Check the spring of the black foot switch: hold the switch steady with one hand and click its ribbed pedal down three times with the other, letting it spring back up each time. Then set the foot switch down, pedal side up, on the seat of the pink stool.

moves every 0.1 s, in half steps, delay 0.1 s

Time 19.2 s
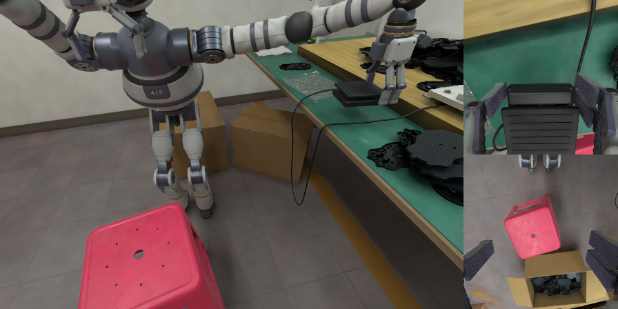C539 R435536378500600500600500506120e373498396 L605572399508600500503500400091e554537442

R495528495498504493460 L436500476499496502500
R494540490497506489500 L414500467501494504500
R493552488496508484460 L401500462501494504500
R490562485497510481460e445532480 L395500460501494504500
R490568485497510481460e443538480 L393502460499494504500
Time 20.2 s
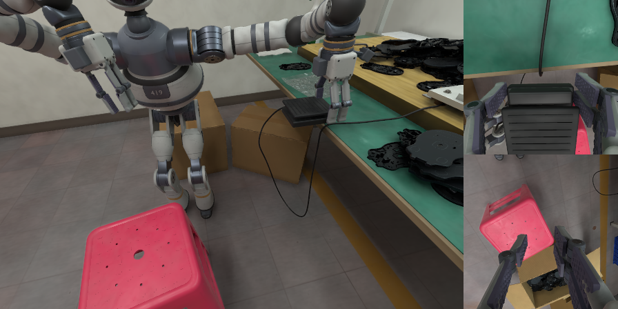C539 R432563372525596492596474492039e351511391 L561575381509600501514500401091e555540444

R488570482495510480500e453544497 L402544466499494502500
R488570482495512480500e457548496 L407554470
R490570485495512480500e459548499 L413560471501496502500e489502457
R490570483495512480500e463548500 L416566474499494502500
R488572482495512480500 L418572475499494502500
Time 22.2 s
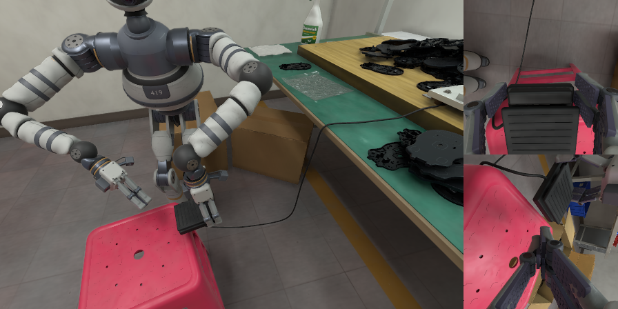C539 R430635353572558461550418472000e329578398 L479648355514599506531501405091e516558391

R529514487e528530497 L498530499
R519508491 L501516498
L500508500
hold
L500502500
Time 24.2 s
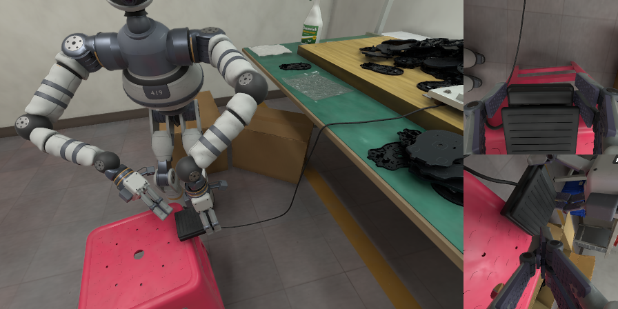C539 R447642349572557460550418472000e345590395 L478656355512599504532500405091e514563390

R531528494
R511530499
R500528500
R498524501e506518514
R498520501e505514512
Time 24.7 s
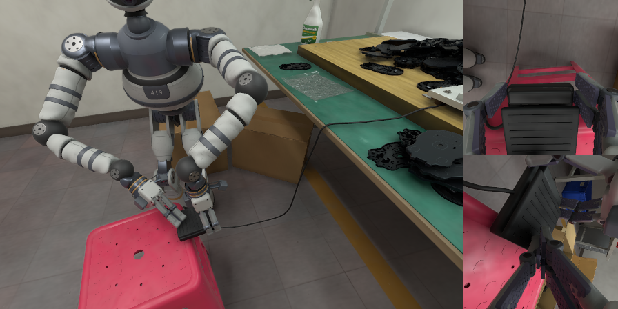C539 R454649348572557460550418472000e354595395 L478656355512599504532500405091e514563390

Re505510505
hold
hold
hold
R498530499e510512509
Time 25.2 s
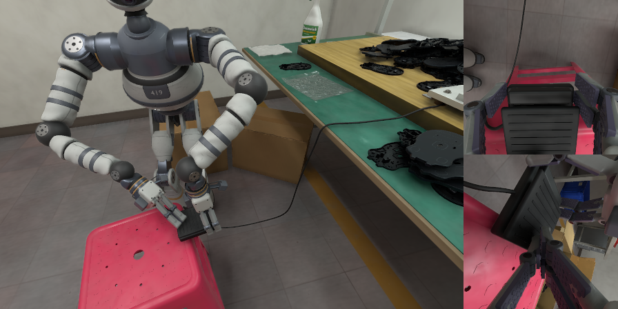C539 R454649348572556459549417473000e354596396 L478657355512599504532500405091e514563390

R498544499e515522514
R498542499e513518512
R496532499e509510505
R496512499
R496494499
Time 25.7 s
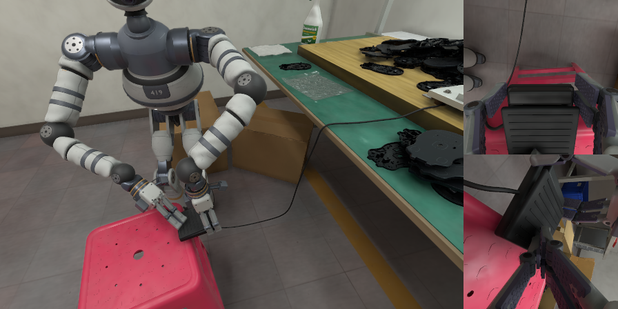C539 R455651348573555459548416473000e354598398 L478657355512599505533501405091e513563390

R498482499
R498480499
R498496499
R498526499
R500544500
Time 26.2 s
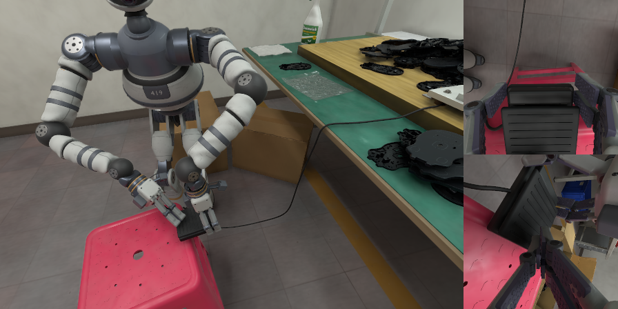C539 R454648347571557460550418472000e353597397 L478656355513599504531500405091e513563390

R499546502
R498542501
R498532501
R498514501
R498496501
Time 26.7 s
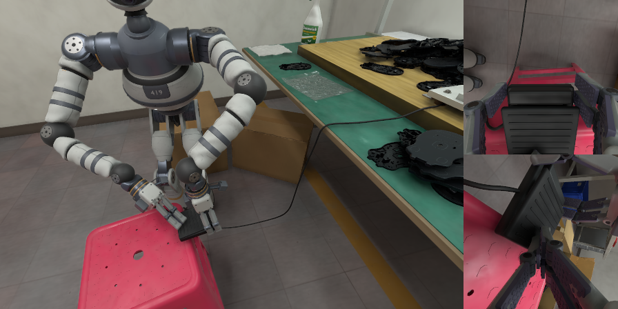C539 R454651347573555459548416473000e354599398 L479657355513599505532501405091e513563390

R499482502
R499478502
R500496500
R500526500
R502544501
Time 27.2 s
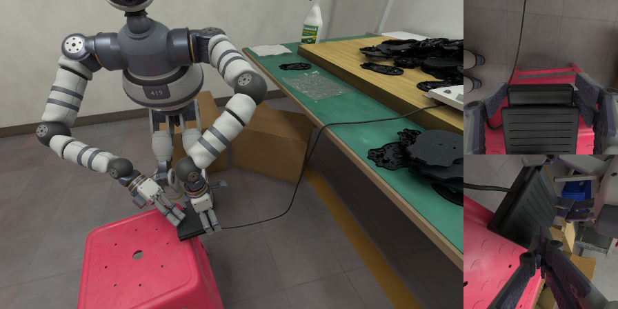C539 R454647347571557460550418472000e353597397 L478656355513599504531500405091e513563390

R498546501
R498544501
R498534501
R496514501
R498494501e497488489
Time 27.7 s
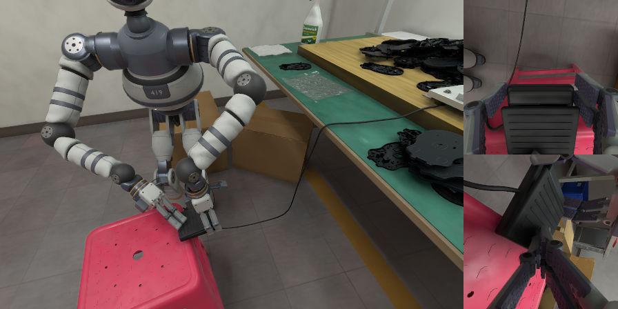C539 R454651347573555459548416473000e354599399 L479657355513599505533501406091e513563390

R498482501
R499476502
R500476500
hold
hold
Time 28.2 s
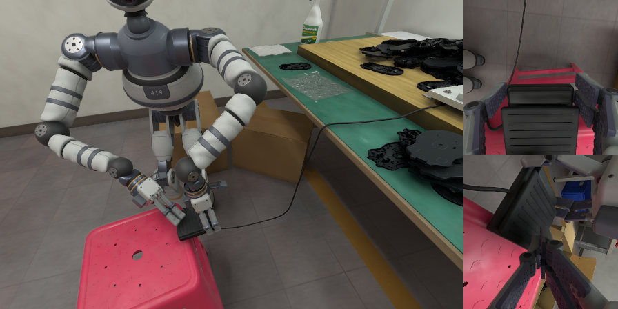C539 R454646348571557460550418472000e353596396 L478656355514599505531500405091e513563390

hold
hold
hold
R473488501
R441476502 L498496499
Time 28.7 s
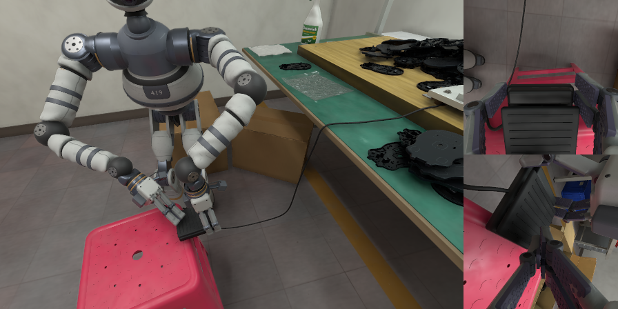C539 R454646348571557460550418472000e353596396 L478656355513599505531500405091e513563390

R416466503 L485484496499500502500
R403466504 L468474489499500504500
R395466504 L436478478
R393468505 L409490468
R393470503 L394496464e405520477
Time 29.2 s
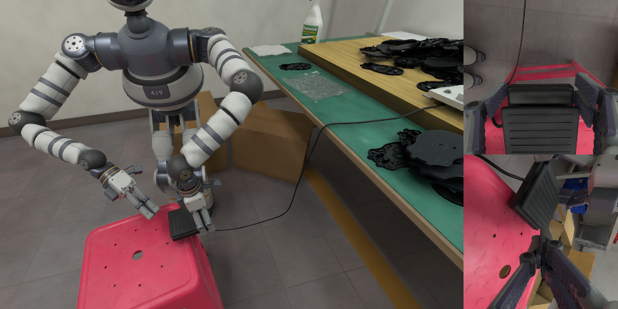C539 R433638348571557459550418472000e333586400 L472653352512599505531500405091e508562388

R393472503 L392496463497500503500e400526484
R399472505 L394498464
R409474506 L400504466
R431482503 L426514475497500503500
R454488500 L457520484
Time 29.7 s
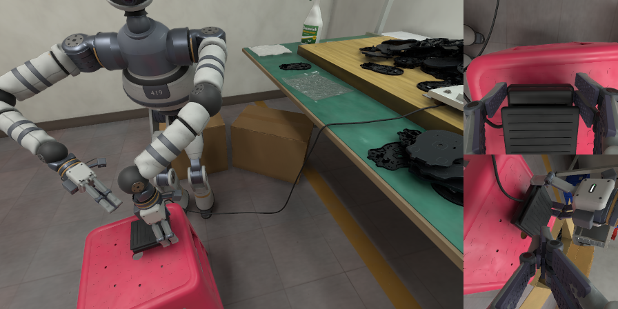C539 R407630350571557460550418472000e316566407 L444653343512599505532501405091e480568385

R479496500 L484516491
R492498500
hold
hold
hold
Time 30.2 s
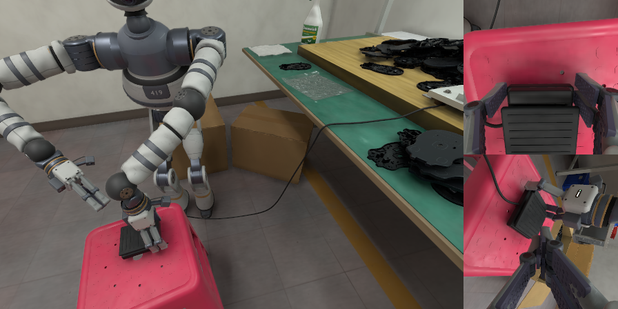C539 R400629350571557460550418472000e315557406 L439656341511599504531500405091e471571387

hold
hold
L501500498
L500506500
L498510499
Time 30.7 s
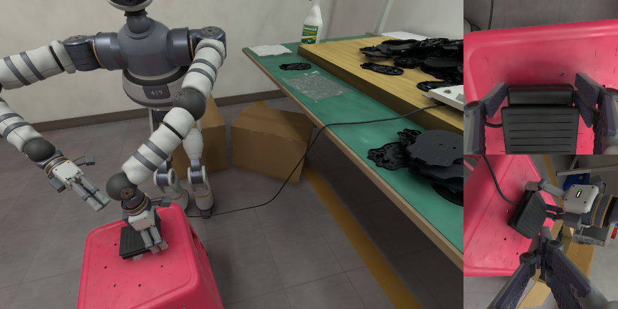C539 R400629350571557460550418472000e315557406 L439656341511599504531500405091e471571387

L498510499
L500498500
hold
hold
hold
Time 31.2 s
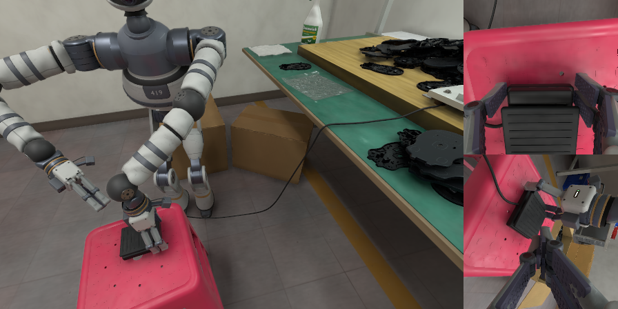C539 R400629350571557460550418472000e315556406 L439657341511599504531500405091e471572387

hold
hold
hold
L500500500500500500523
hold
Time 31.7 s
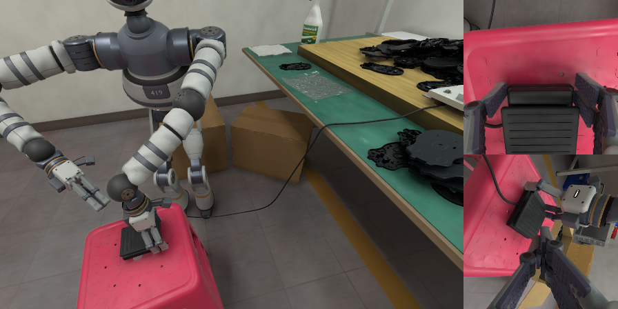C539 R400629350571557460550418472000e315556406 L439657341511599504532500405091e470572387

hold
hold
hold
hold
L500494500
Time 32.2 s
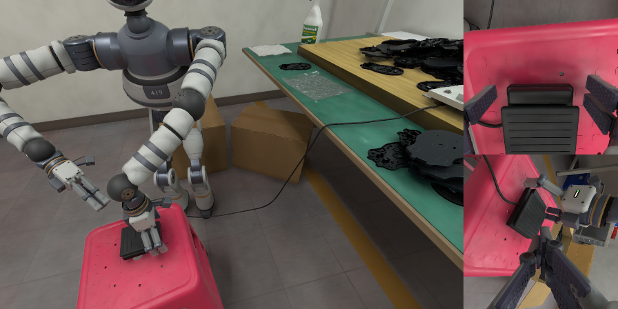C539 R400629350571557460550418472000e315556406 L439657341511599504531500405115e470572387

L500480500
L499458502
L503434505
L505418512
L513420529e562440486
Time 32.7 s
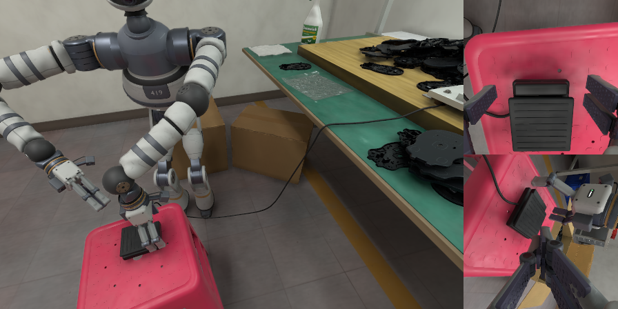C539 R400629350572557460550418472000e315556406 L439649341511599503531500405114e475565385

L516434540e562450493
L515454535e546466498
L510472524
L503488511
hold
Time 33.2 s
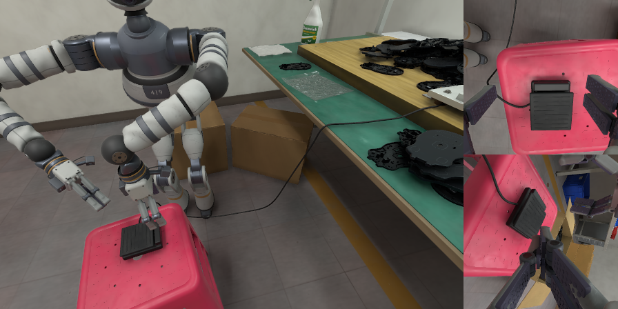C539 R400628350572557460550418472000e315556405 L442634349511599503531499405114e488554383

hold
hold
R500500500500500500540
R500500500500500500540
R500500500500500500540
R500500500500500500540
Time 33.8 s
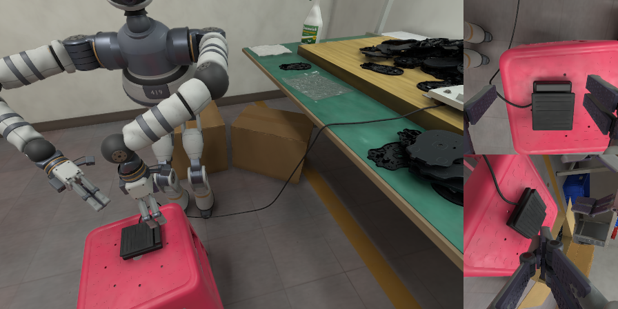C539 R400629350571557460550418472001e315556405 L442633349511599504531500405114e488554383

R500500500500500500540
R500500500500500500537
hold
hold
hold
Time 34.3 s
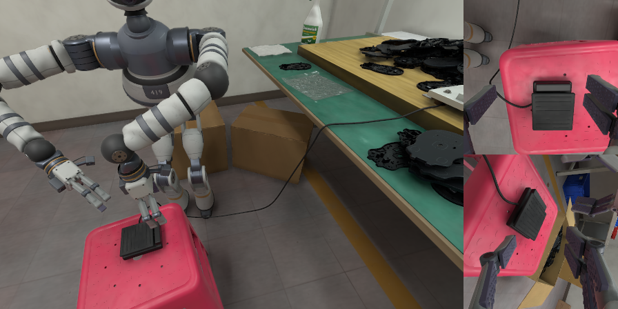C539 R400629350571557460550418472070e315556405 L442633349511599504531500405114e488554383

hold
hold
hold
hold
hold
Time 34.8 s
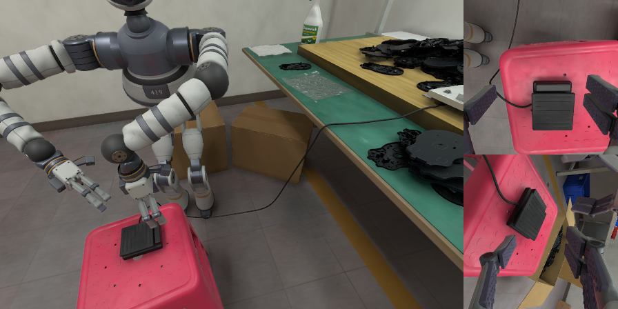C539 R400629350571557460550418472070e315556405 L442633349511599504531500405114e488554383

hold
hold
hold
hold
hold
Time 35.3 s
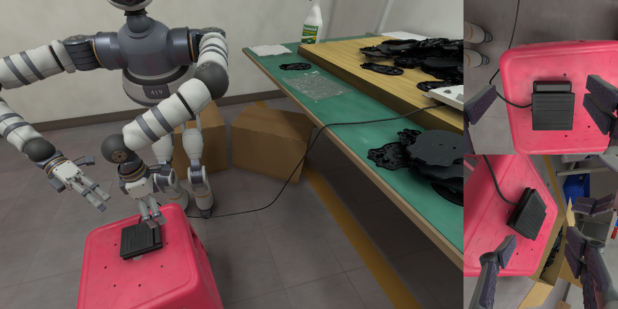C539 R400629350571557460550418472070e315556405 L442633349511599504531500405114e488554383

done
